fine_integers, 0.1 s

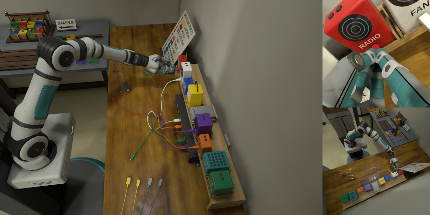R 688 436 114, 92 0 -39, -39 0 -92, 4, tips 0 -9 150, 8 -2 151, 7 9 152, -5 10 152, -7 -2 151. Base. Camera 509 -465 906, 8 62 -78, 99 -12 1
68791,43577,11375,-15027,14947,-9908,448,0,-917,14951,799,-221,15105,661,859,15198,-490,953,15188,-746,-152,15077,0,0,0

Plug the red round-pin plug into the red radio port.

69568,43487,11523,-14959,14911,-9966,0,0,253,14347,-705,272,14404,-500,-630,14310,491,-639,14314,674,196,14402,1,11,-1
